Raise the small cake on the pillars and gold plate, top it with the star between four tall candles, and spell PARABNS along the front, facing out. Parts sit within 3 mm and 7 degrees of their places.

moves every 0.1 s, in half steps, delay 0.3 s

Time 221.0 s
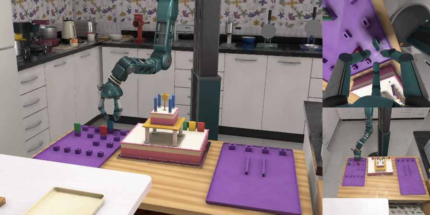C517 R445646673501600500597499525032t500476653i521512652m479512653e501591731

R500500500
hold
hold
R501520502500502500500t500505500i496498500m505497500
R501536502i491495500
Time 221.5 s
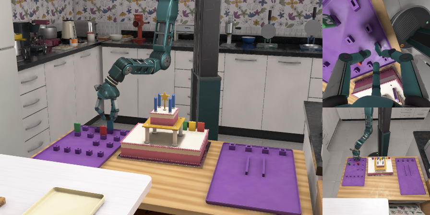C517 R443646673500600500597500525032t500476653i521512652m479512653e501591730

R501532502501502502500t500505500i494497500m505497500
R498518501t500505500i496497500m505497500
R500508500t500501499m502499499
Rt500510496i488493494m513493493
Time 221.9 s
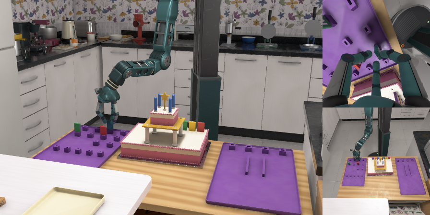C517 R444652674500600500597500523020t500481653i515509652m484509653e501591730

Rt500519489i475486483m524486483
Rt500525485i468482475m530482476
Rt500519488i469482476m525485480
R499496498t500514491i470483477m521488483
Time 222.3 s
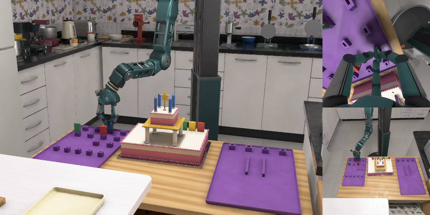C517 R444653674500600500597500523011t500486651i513508652m489506651e501591730

R499478498t500512492i471483479m519489485
R502458499t500511494i473484481m518490487
R520446490t500510494i473485482m517490487
R540446479502500499500i474485482m516490488
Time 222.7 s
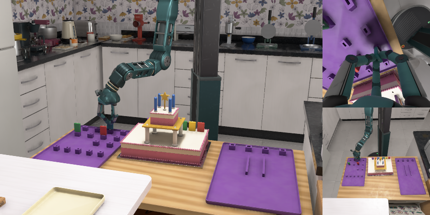C517 R444651674500600500597500523005t500493648i515508652m494504648e501591730

R564452468503498498500t500509494i475485483
R581462458506498498500t500509495m515491489
R590470453506498498500t500508495i475486484
R591474455506498498500
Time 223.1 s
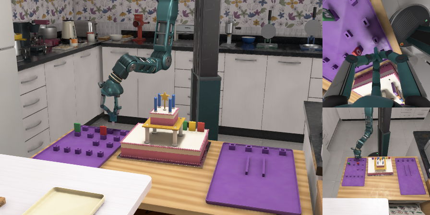C517 R449641671500600501597500523005t500493648i515508652m493504648e502591730

R588478457506498498500i476486484
R579482459505498496500m514492490
R566494467
R547506476
